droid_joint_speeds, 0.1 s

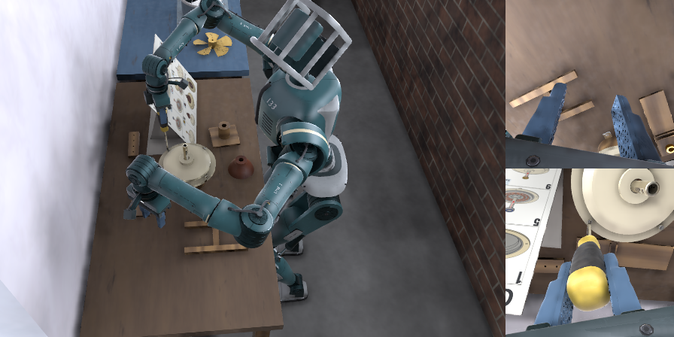R joints 118 15 -110 83 -62 82 40, 481 -35 262, 1 1 -100, -38 93 1, 29. L joints 111 66 -96 91 -80 103 81, 455 391 282, 0 -1 -100, 81 -58 1, 46. Torso joints 349. Base. Camera 221 1126 1371, -3 -64 -76, -100 1 3

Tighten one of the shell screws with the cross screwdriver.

[0.13, 0.00, -0.17, 0.06, 0.16, -0.14, 1.61, 1.00, 0.00, 0.00, 0.00, 0.01, 0.00, 0.00, 0.01, 0.58, 0.000, 0.000, 0.000, 0.00]
